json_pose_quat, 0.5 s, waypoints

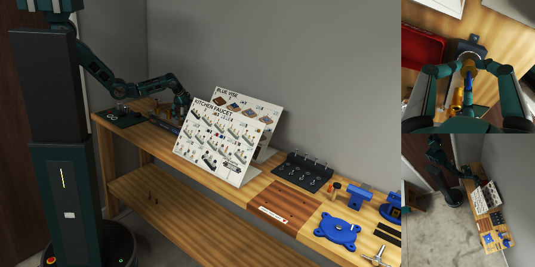R 258 -513 95, 0 0 -100, -56 83 0, 33, tips 0 -23 152, 22 13 153, -22 13 152. Base. Camera -1285 -526 791, 89 -6 -45, -4 -100 5
{"arm": {"position": [0.258, -0.513, 0.095], "rotation": [0.002, -0.290, 0.957, -0.001], "gripper": 0.033, "thumb": [0.000, -0.023, 0.152], "index": [0.022, 0.013, 0.153], "middle": [-0.022, 0.013, 0.152]}, "base": [0.000, 0.000, 0.000]}

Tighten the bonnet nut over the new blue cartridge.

{"arm": {"rotation": [0.001, -0.288, 0.958, -0.001], "gripper": 0.044, "thumb": [0.000, -0.030, 0.152], "index": [0.027, 0.015, 0.152], "middle": [-0.027, 0.016, 0.151]}}
